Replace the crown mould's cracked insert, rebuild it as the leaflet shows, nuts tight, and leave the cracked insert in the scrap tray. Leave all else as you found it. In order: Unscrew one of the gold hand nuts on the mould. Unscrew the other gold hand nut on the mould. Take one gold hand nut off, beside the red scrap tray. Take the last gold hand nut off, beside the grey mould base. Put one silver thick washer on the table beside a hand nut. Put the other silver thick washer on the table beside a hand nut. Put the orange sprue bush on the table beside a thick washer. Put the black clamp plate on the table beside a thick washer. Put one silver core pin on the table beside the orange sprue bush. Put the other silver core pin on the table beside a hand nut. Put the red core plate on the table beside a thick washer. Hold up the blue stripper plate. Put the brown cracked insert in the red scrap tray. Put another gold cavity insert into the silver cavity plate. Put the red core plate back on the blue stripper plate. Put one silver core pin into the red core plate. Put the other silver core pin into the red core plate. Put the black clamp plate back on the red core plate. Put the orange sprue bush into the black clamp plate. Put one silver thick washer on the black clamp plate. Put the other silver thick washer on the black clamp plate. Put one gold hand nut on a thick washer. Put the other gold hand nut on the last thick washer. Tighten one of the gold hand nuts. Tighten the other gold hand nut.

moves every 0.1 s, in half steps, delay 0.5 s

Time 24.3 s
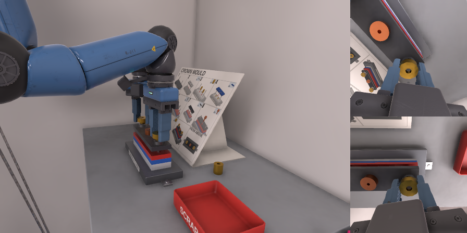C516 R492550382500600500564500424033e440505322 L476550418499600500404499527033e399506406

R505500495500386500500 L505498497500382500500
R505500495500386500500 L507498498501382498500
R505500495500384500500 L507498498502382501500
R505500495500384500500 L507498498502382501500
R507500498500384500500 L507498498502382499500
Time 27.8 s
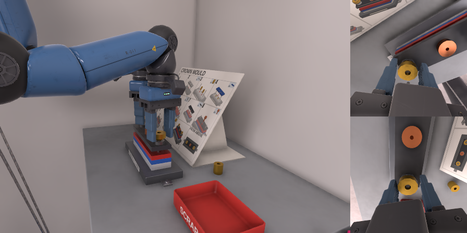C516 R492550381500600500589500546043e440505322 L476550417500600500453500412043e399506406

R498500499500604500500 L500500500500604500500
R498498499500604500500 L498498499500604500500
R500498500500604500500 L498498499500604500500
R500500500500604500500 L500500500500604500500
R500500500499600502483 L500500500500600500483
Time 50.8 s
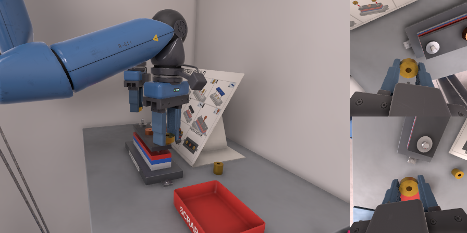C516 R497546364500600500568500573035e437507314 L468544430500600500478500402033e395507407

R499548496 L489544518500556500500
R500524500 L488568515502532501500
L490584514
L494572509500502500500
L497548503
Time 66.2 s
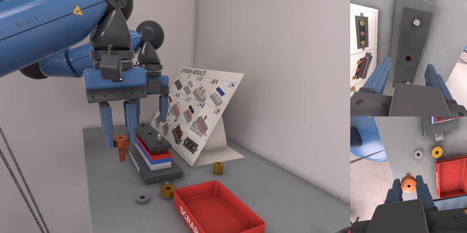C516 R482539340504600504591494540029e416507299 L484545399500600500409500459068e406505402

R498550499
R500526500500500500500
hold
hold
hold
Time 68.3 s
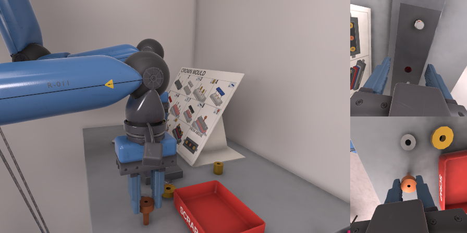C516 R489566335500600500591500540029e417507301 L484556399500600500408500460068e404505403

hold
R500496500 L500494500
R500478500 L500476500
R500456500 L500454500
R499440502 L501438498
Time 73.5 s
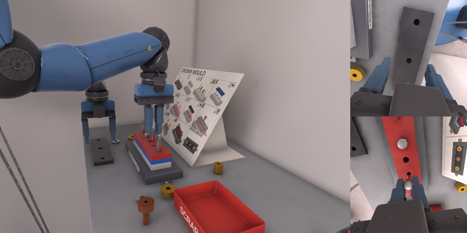C516 R487548391500600501591500540016e441504327 L442564413500600500408500460068e363506400

R522500409503586497500 L593488483500500500467
R521502404502586499500 L593496485
R520504408502584501500 L584498487500500500492
R518512416499584504500 L565498490
R516522422496584507500 L545498493
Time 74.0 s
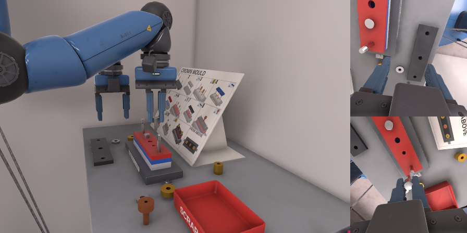C516 R490539379501600503600499505016e440505322 L457546411500600500408500460061e377508403

R514534431497576505500 L521500497501500498500
R512548439497560503500
R507570450498534501500
R506582462
R504572478
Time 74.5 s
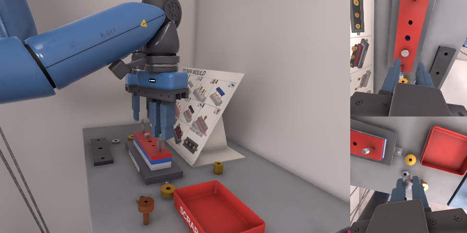C516 R496541354502600502571500429016e432507310 L479545407499600500408499460032e400506404

R502550492
R502526501500500500500
hold
hold
R498498499
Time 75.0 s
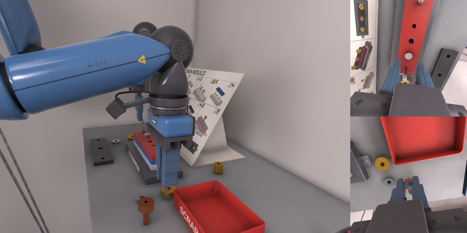C516 R498558340500600500540500408016e427508306 L480545407500600500408500460032e403505404

hold
hold
R500510500 L500516500
R500520500 L500534500
R500520500 L499544502
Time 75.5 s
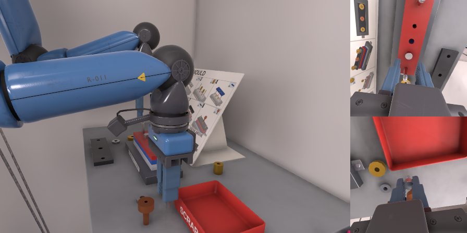C516 R499563339500600500540500408016e426508305 L480545407500600500408500460032e403505404

R500516500 L499548502
R500512500 L500544500
R500508500500500500516 L501534498500500500476
R500504500 L498518499
hold
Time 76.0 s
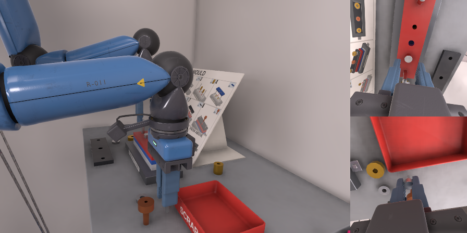C516 R499567339500600500540500408016e426508305 L480552407500600500408500460032e401506404

L500498500
hold
hold
R500496500 L500496500
R500478500 L500478500
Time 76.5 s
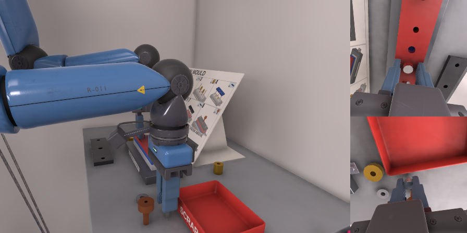C516 R499569339500600500540500408016e427508305 L480559407500600500408500460026e401506404

R499458502 L500458500
R498438501 L500438500
R497424503 L498428501
R495430519 L494438509500500500500
R492444537500494500506 L489456520501500498500
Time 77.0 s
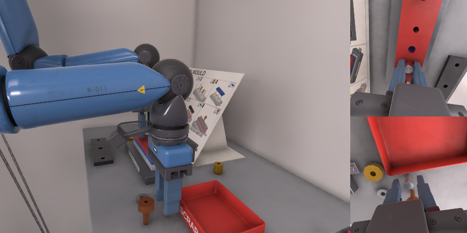C516 R499567339500600500540500408032e427508305 L480557407500600500408500460016e401506404

R488462555500468500500 L476472543501500496500
R483476566500440500513 L461482568502500494500
R479484579500426500500 L451490582502500494500
R477490589500422500518 L448496588
R477496595500422500500 L446500587502500499500
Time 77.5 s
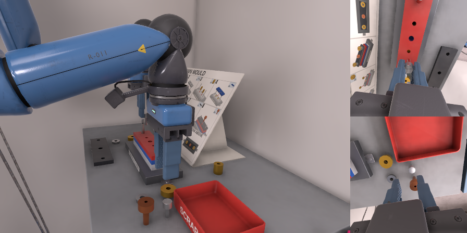C516 R498551342500600500541500409032e428508306 L479542409501600500408501460016e402506404

R477500597499424502506 L447504585
R477500597501426502500 L449512586501500504500
R477498597502426501507 L450524580500500508500
R475498595502428501500 L460540566500500508500
R476500591502432501500 L468558550498500506500
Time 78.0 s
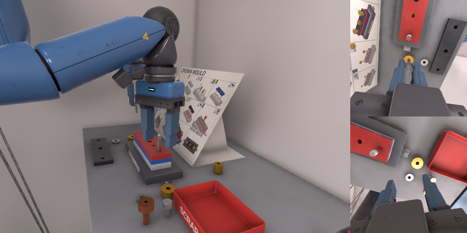C516 R493545364501600500586499449052e434507312 L467538429505600501409505460016e394507407

R482500570500448500500 L482574528
R488498544500466500500 L493580511
R496498522502482501500 L498568501
R498500506502496501503 L501546498
L501522496
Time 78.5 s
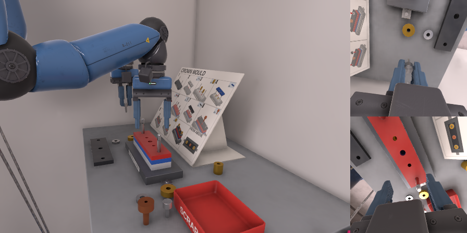C516 R485545393500600500597500525065e441503329 L454547451500600499408500460016e389507408

L499506498
hold
hold
hold
hold
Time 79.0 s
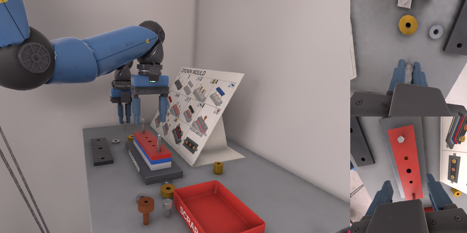C516 R483545400500600500592500540065e442502333 L453563452500600500408500460016e387508407

R501498498
hold
L502500499
R500500500
hold
hold
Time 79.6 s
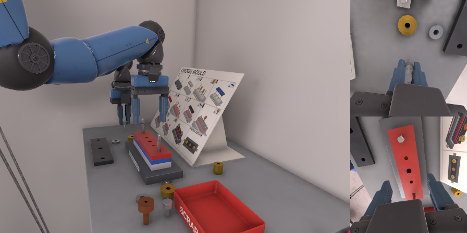C516 R484545400500600500592500540068e442502333 L453563452500600500408500460016e387508407

R500518500 L500510500
R500540500 L498520499
R500556500 L498520499
R500560500501498498500 L500516500
R500554500 L500514500
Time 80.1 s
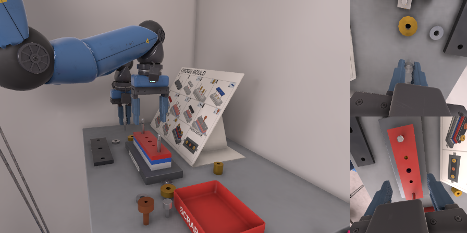C516 R484545399500600500592500540068e442502333 L453563452500600500408500460016e387508407

R499540498 L500510500
R499520498
hold
R500500500
R500500500500500500471 L500500500500500500516
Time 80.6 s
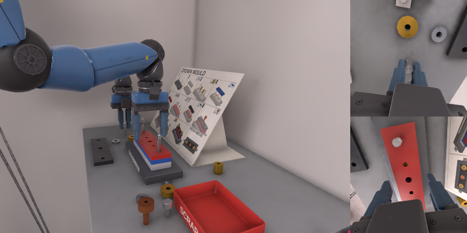C516 R484558400500600500591500541068e442502332 L453568452500600500408500460016e387508407

hold
hold
hold
hold
hold
R500496500 L501496498
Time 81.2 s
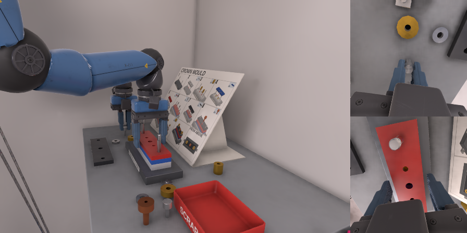C516 R484562399500600500591500541066e442502331 L453569452500600500408500460016e387508407

R500480500 L501484496
R500456500 L502470494
R500432500 L505462487
R498416499 L510458478
R498424499 L516452469
